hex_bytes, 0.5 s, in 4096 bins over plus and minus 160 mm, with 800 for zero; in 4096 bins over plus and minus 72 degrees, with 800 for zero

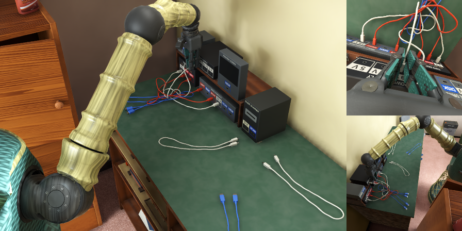R 59 882 1471, 6 100 3, -49 0 87, 10. Base. Camera 1862, -2 62 78, 100 3 0

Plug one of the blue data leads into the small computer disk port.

7FF808800800800800CCC800800800
